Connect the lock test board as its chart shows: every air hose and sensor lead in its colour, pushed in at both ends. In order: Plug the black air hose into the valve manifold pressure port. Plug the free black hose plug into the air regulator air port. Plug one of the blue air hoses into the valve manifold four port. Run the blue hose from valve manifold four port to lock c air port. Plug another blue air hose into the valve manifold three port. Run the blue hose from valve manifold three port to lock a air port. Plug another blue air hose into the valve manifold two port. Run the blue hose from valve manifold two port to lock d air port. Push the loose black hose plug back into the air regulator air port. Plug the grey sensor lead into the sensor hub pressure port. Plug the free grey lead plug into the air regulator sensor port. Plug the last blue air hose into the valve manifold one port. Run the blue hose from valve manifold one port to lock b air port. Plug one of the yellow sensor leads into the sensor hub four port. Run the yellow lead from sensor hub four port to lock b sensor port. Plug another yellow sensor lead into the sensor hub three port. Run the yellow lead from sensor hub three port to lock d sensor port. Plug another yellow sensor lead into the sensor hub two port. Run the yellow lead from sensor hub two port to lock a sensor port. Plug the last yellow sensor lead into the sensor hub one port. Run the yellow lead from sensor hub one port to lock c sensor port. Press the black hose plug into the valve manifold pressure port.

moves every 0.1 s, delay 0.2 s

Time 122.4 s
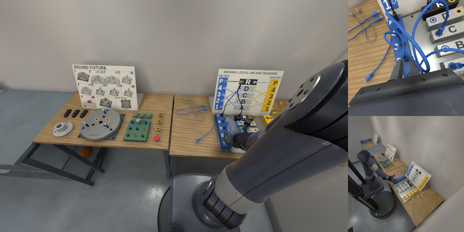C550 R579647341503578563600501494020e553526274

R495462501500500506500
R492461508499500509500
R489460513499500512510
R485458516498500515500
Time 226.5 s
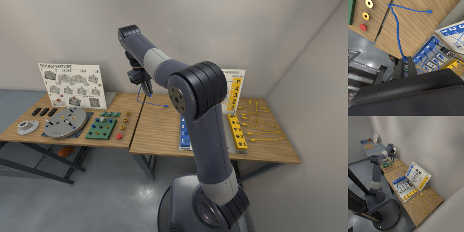C550 R470593362509599491573500568012e517536297

R496490481510522506500
R502499482510520505500
R507509482510520504500
R511515481510520503500
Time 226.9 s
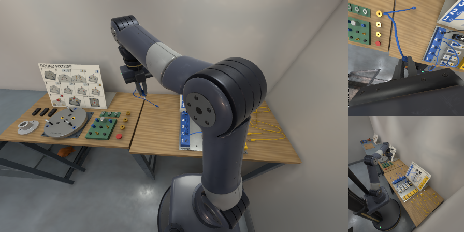C550 R467588353498600507593500536012e524529284

R513519480510520502500
R513521479511521502500
R514522478512523501500
R514523478512524499500
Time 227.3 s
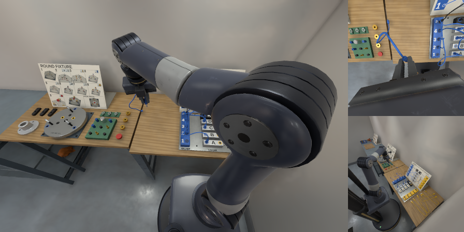C550 R472596344499597523600500505012e533526272

R514523478512523498500
R514523479511523498500
R515525479511523497500
R517528480510522496500
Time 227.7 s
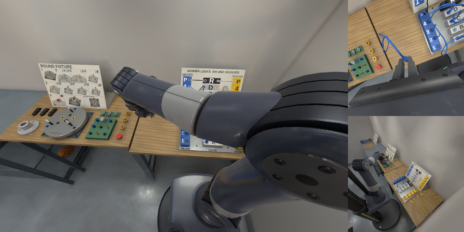C550 R477605336510592538597500474012e537525266

R521534482508520496500
R526541484507518496500
R529545486506515496500
R532545489505513496500
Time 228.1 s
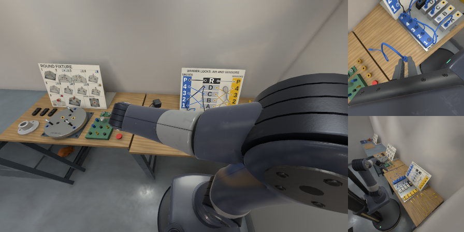C550 R485619328529585544583500445012e531526268

R537540495504510497500
R541533501502507498500
R543523508501504499500
R541515514
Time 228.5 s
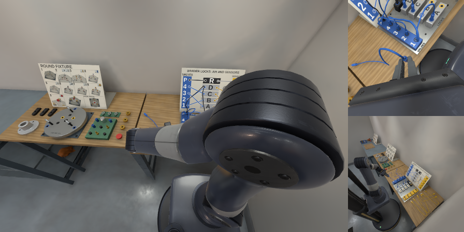C550 R500638325542579544573500431012e525527273

R534508516500501500500
R526504515
R516502511
R510500506
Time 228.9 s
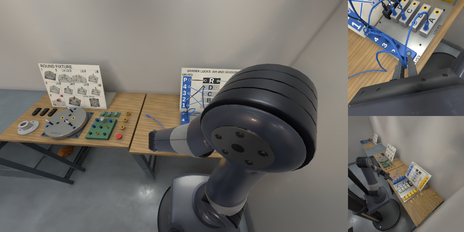C550 R516644331544579543570500429012e527527276

R505499503
hold
hold
hold
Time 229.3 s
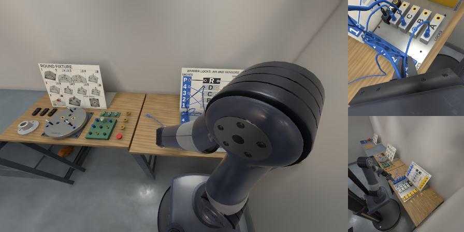C550 R520645333544579543570500429012e528527277

R501500500
hold
hold
hold
hold
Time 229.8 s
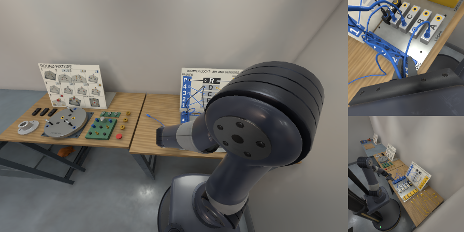C550 R520645333544579543570500429012e528527277

hold
R500500500
hold
hold
R501500500
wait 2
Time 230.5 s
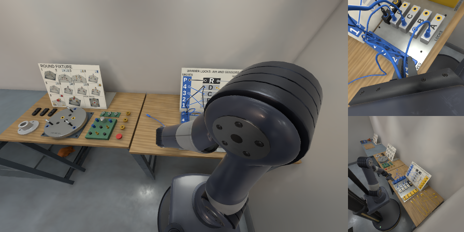C550 R519645334544579543570500429012e528527277

R501502499
R501504498
R501507498
R501508498501500500500
R501509498
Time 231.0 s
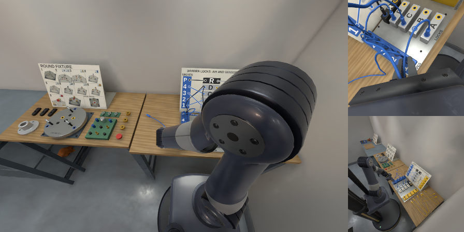C550 R520647333544579543570500429012e526528278

R501508499
R501506499
R501505500
hold
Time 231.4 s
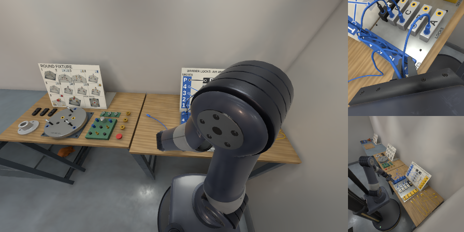C550 R520650333544578544570501429012e523529280

R501502500
hold
hold
R501505500
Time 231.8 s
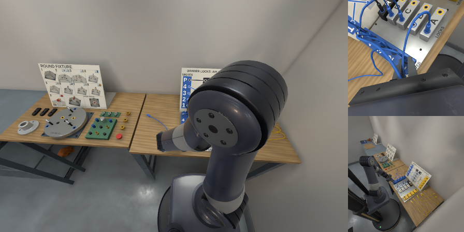C550 R520650333544578544570501429012e523529281

R501509500
R501511500
R501513500
R501510500
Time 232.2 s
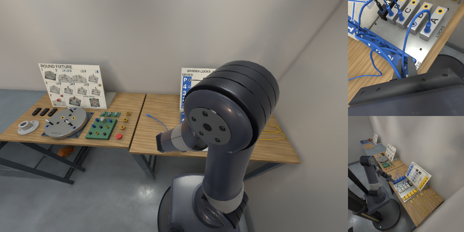C550 R520653333544578545570501429012e520530283

R501509500
R501505500
R501502500
R501501500
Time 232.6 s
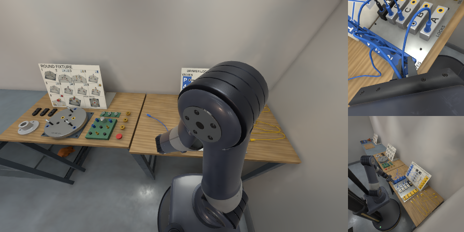C550 R520653333545577545570501429012e520530283

hold
hold
R501501500499500501510
R501501500499500501508
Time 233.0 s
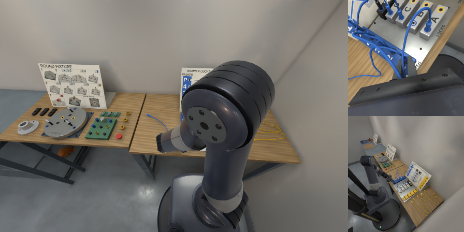C550 R520653333544578544570501429012e521530283

hold
hold
R500497499
R498492498
R495485495
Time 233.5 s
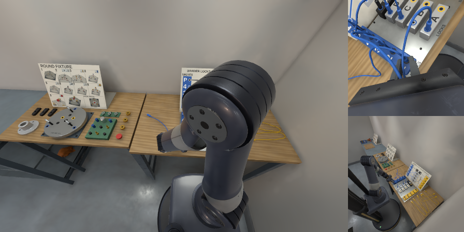C550 R520653333544579544570500429020e521530282

R491476492
R485472489499501501500
R476472486498503502500
R468477488496506504500
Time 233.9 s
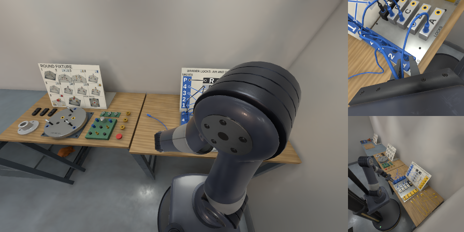C550 R516645330543579544570501429020e528527274

R462480494494509507500
R461482502491513511510
R462482511490516514500
R465483519490518517500
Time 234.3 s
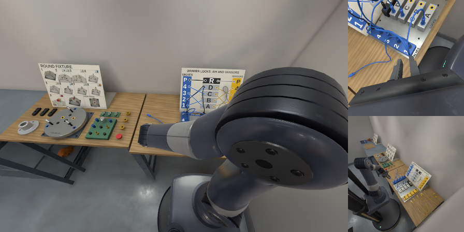C550 R499634326539587530560501420020e529526272

R469486524490519519500
R473491528491520521500
R478496532493521522500
R481499536494521524500
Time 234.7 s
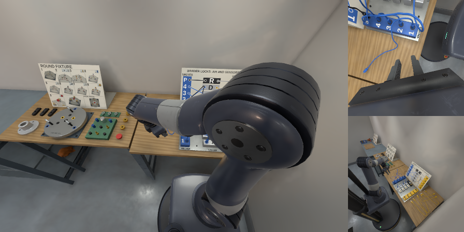C550 R486628334522597510539500408030e526528279

R482501536496521524500
R482503537499522525500
R483504536501522524500
R484508535502521524500
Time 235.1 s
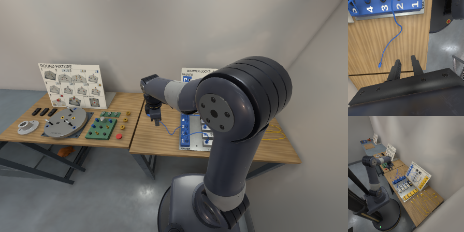C550 R476628351484599500503500400030e526530288

R486515533504519522500
R489520531505518520500
R491523528506516518500
R494524524506514515500
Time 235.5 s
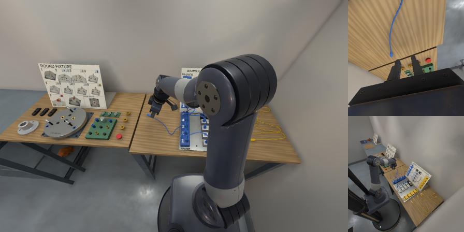C550 R469633365457590510476500403030e527533297

R495522521506512512500
R496519517505510510500
R497516514505509508500
R498513512504508507500
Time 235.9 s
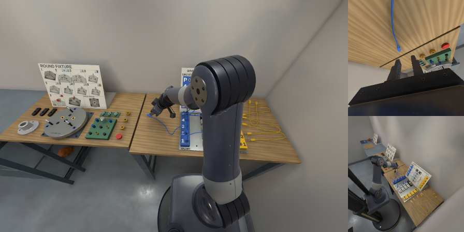C550 R466642376442577527457500410030e525538305

R498511510504506506500
R498509508503505505500
R499506505502504503500
R500503503502502502500
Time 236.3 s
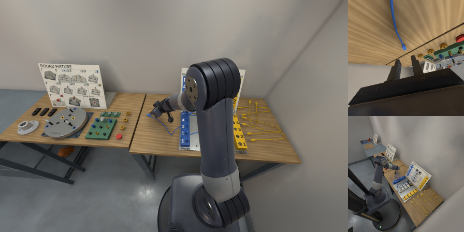C550 R465648381439569538448500415030e523542311

hold
hold
hold
hold
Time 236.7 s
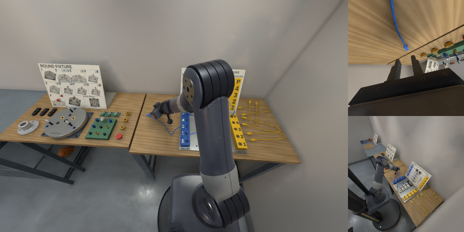C550 R464649383438567541445500416030e522543312

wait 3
R500498499
hold
R501499499
hold
hold
R498503500500500500497
R494507502500500500497
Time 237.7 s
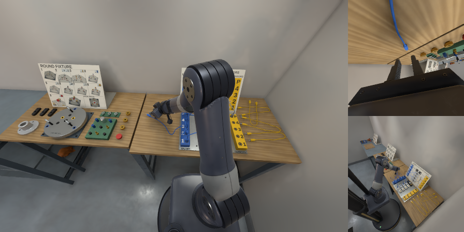C550 R464649383438567541445500416030e522542311

R488513506
R485517507
R486518507
R489517505
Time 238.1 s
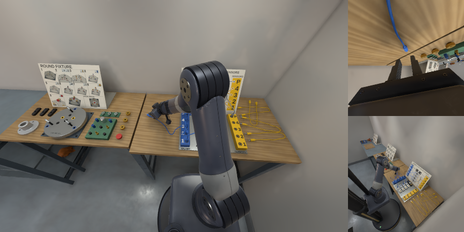C550 R460653385438567541445500416027e518547316

R494514503
R497511502
R499507501
R500505500
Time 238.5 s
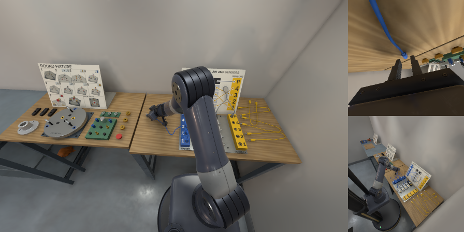C550 R456661387438567541445500416027e515552320

hold
hold
R501499499
R501499499500501500473
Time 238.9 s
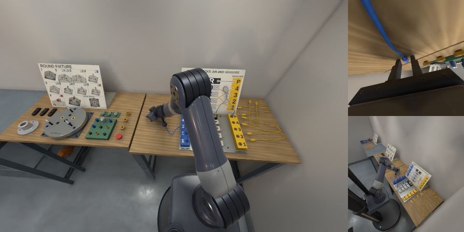C550 R455663387438567541445500416027e514553321

hold
hold
hold
hold
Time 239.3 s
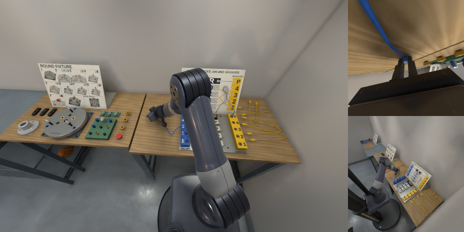C550 R455663387438567541445500417012e514553321

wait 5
R501495499
R501490499
R502482497500499500500
R503475495499498499500
R505470490499496498500
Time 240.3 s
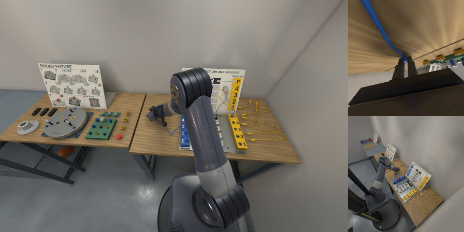C550 R456660387438567541445500417012e515550319

R506467486499494498500
R507466482498493497500
R508466480497493496500
R509465479498493496500
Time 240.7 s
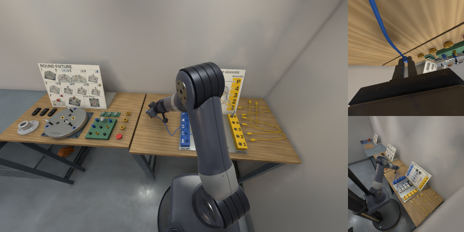C550 R457647382438569536451500413012e520542309

R509465479498492496500
R510464478497491495500
R512464476497490495500
R515464472498488494500
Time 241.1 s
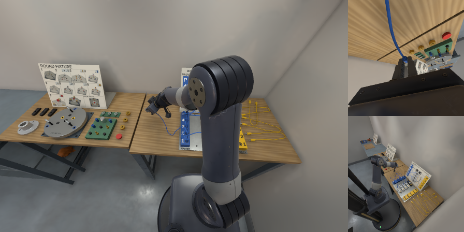C550 R462630372439576525463500407012e527533297

R519465468498485492500
R523467464497482490500
R526467461497480489500
R528467459498479488500
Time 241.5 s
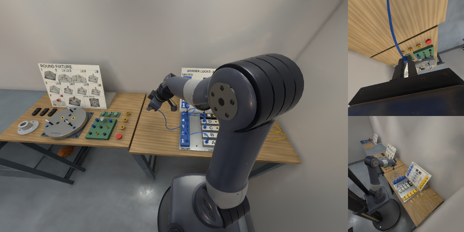C550 R468617361444582512480501402012e533528284

R528468459499478488500
R529471460500476489500
R530474462501474489500
R532480465502471490500
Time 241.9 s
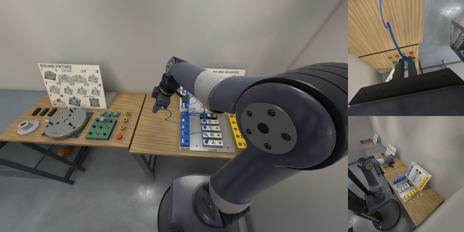C550 R481603344458590496511501401012e539525270

R532487467503468491500
R534491469503465492500
R535493470504463493500
R535495475504463495500
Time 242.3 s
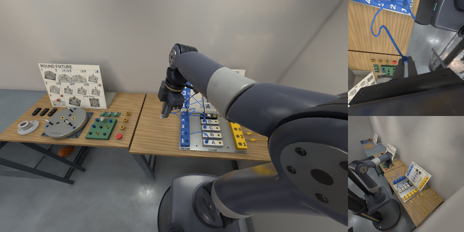C550 R495595329476596486553501415012e544525259

R534496478504463495500
R533498486504464496500
R532501493504464497500
R531502498504464499500
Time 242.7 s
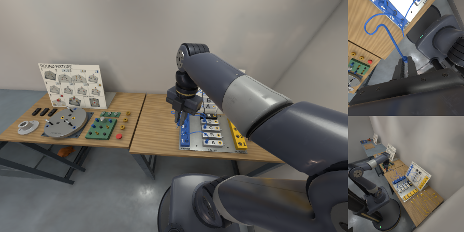C550 R510593319492598484589500454012e548526250

R530503501504465499500
R529503502504466500500
R528503502504467500500
R527504504505469501500
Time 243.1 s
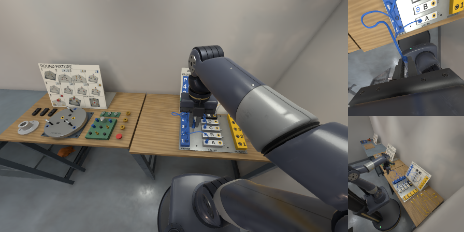C550 R523594318500599489600500505012e548527244

R526506507507471502500
R524510511510475504500
R523514514512477506500
R520515516512480508500
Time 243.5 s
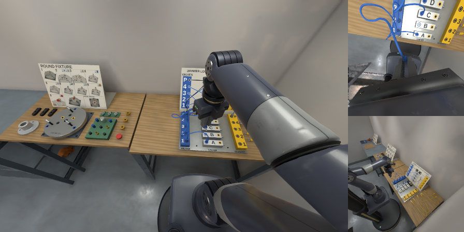C550 R535597321500600499588501548012e545528238

R518515517512482510500
R518516517511483510500
R517515516510484510500
R516515516509485510500
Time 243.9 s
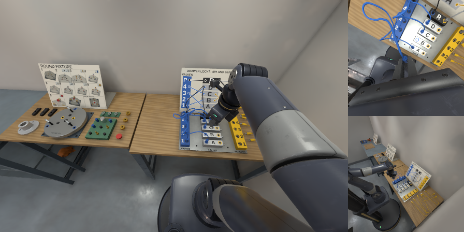C550 R543604328484598515570501572012e538528240

R514515515508486510500
R510518514507488510500
R506522512506490510500
R503524511506493510500
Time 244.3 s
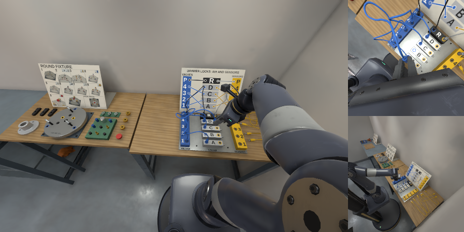C550 R550610335464591521552500585012e539525253

R501525510505496510500
R499525509505497509500
R499524509504497508500
R499523507504497507500
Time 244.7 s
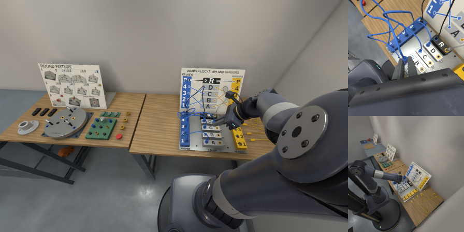C550 R551621340449582524544501590012e546525267

R499522506503497506500
R498524505502498505500
R498525503
R498525502
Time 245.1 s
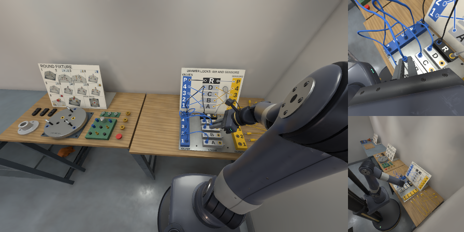C550 R550632343439575526540500592012e555527280

R498523501500500500500
R499518500
R499511500
R499505500
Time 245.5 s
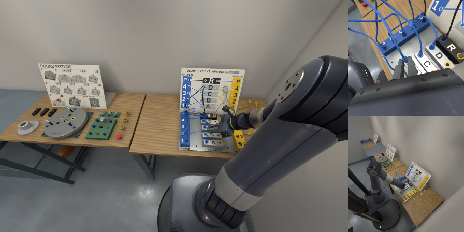C550 R549642344438574526539501592012e560530288

hold
hold
hold
hold
hold
